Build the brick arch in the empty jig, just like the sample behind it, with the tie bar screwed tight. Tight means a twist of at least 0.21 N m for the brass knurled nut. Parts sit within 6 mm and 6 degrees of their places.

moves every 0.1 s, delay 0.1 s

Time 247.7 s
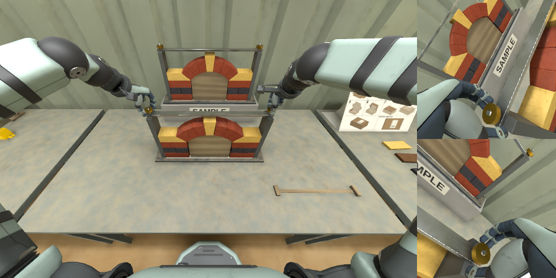C548 R557580359501600500504500600038t513514604i520565605m505565605r492534555e578515269 L443581359499600499484499401038t513485604i520435606m505435605r492466555e406529276 E500548

R502501500499449500500 L500499500500450501500
R502500499500449500500 L501500499500450501500e557479515
R502500498500449501500t500501500i500499500m500499500 L501500499500450500500t500499500i500502500m500501500e571479512
R501500498500448501500t500504500i500496500m500495500 L500499499500449500500t500495500i500505500m500504500e581487512
R501500499500450500500 L499499499500451501500i500506500e581503515
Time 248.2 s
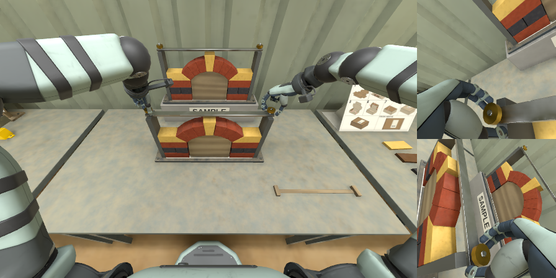C548 R557580359500600501413500550034t513516604i520563605m505563605r492534555e589524274 L442581359499600498578499438033t513483604i520438606m505437605r492466555e437519282 E500548

R500500499500457500500t500504500i500495500m500495500 L498500500501457501500i500506500m500504500e572516517
R498500499500464500500t500503500i500496500m500495500 L498499500501464500500t500496500i500505500m500504500e559525518
R498499498500468499500t500503500i500501500 L497499498500468500500m500504500
R498499497500478499500t500503500i500501500 L500499497500479500500t500499500m500499500
Rt500503500m501500500 L502500498501493500500t500490498i499505499m500503499r500500499
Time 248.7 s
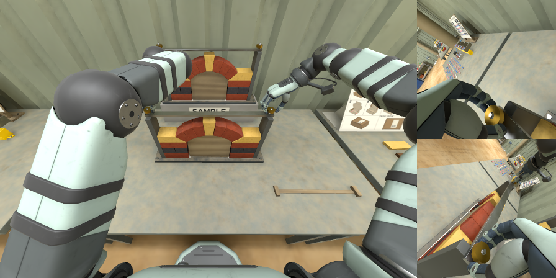C549 R557580359501600501400501495026t513520604i520561605m505558605r492534555e584534287 L443581359500600499599500489026t513480604i520443606m505441605r492466555e467532290 E500548

R499498497499499500500t500504499i500496499m500497499 Lt501484495i499509497m500506497r500500497
Rt501513497i499491499m500493498r500500498 L498499495500500500500t501485496m500507498
Rt501511497 Lt501490497m500505498
Rt501512497i499493499m500492497r500500497 Lt500489497r500500498
Rt502512497i499493498m500492497 Lt500488497m499506499r500500498
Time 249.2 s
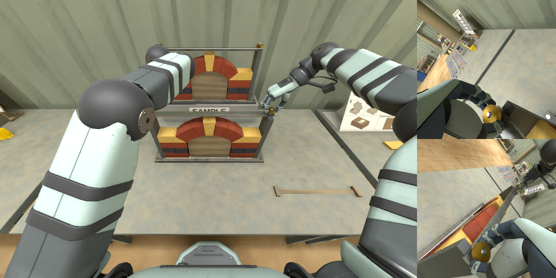C549 R558580359501600501400501495022t512523604i520558605m505557605r492534553e584534287 L443581359500600499599500489022t513477604i520444605m506442604r492466552e468532290 E500548

Rr500500498 Lt500486496i498509498m499507498r500500498
Rt502510498i499495499m500494498r500500498 Lt500487496m499506498r500500498
R498497496t502509498r500500498 Lt500486496i498510498m500508498r500500498
Rt501508498i499496499m500495498r500500498 Lt500487496m500507498r500500498
Rt502509498i500496499r500500498 Lt500488497i499509497r500499498
Rr500500498 Lt500490497i499508497m500506498
Rr500501498 Lt500491498i499507498m500505498
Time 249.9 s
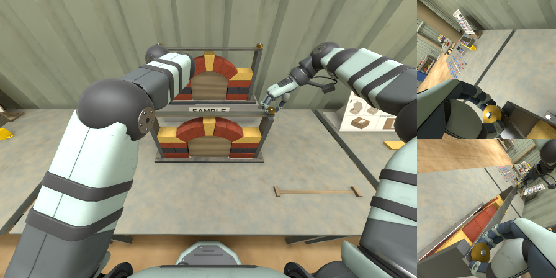C549 R557580358501600501400501495022t512522604i520557605m505556605r492534549e584534287 L443580359499600499599501490021t513477604i520444605m505442605r492465548e468532290 E500548

R499498496501502500500 L498500495500502500500t500492499m500505499r500499499
R499497496501514500500 L496500495499513500500e484480487
R498497496500527501500 L497499495500526499500t500492498m500504499
R498497496500533501500t502508498r500501499 L498499495501533499500t499492498i499504499m500502499r500499499
R498497496500540500500 L498500496500540499500t497494498m500501499r500499500
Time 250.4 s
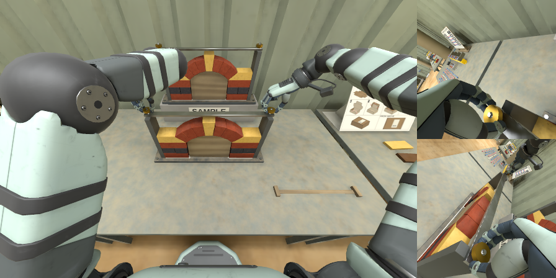C549 R557580358500600501404500529023t512522604i520558605m506557605r492535548e587528279 L442580358499600499591500458022t515478604i520444606m505443605r492464547e455519281 E500548

R497497497500547500500t503508498 L498500497500547499500t496496499i499504499m500501500r500500501
R497497497501551500500t503509498e501484476 L498499497500550499500e444487477
R498497497501552499500t504512498i499494499m499492498 L498499496500551499500t496493499i499506499m500502500
R498497498500551499500 L499500497501551499500t497493498m500503499
R498497498500552500500 L499500498501551499500r500500499
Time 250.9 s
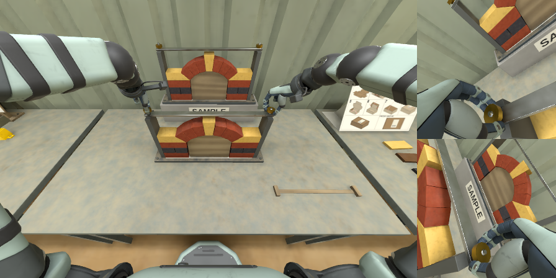C548 R557580358501600500467500594022t513522604i520558605m505557606r492536547e586518267 L442580359499600499522499402023t513478604i520443606m505442605r492464548e427513269 E500548

R498497498501552500500t502509498m500493498 L499500498500552500500t498495499i499506499m500503499
R499498499501552499500t502506498i499495499m500494498 L499500498500552500500t499496499m500502499r499500500
R499498499500551499500t501504499i499496499m500495498 L499500498501550499500r500500501
R499498499500552500500t501503499i499497499m500496498r500500501 L499500498501551499500
R500498499501551500500t500503499r500499502 L499499498500551499500r500500501
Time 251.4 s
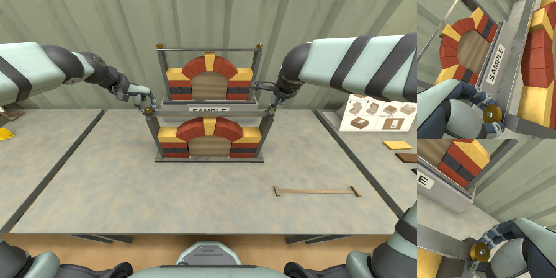C548 R558580359501600500561500579023t514521605i520558605m505557606r492536547e561514274 L443581359499600499432499427023t512478604i520443606m505442605r491464548e412521271 E500548

R501498498500550499500t500503500i500498500m500497499 L500499498500549500500t500497500i500505499
R500499498500541499500t500502500i500499500m500499500r500499500e445526528 L500499498501541500500t500499500i500502500m500501500
R499499498500531500500t500501500i500501500m500501501r500501498 L500499498500532500500t500501500i500499500m500499500
R501498497500526500500m500501500 L500499497500527500500r500500499
R501499497500525499500t501499500i500501500m500501500r500501499 L500499497500525499500t499501500i499499500m500499500
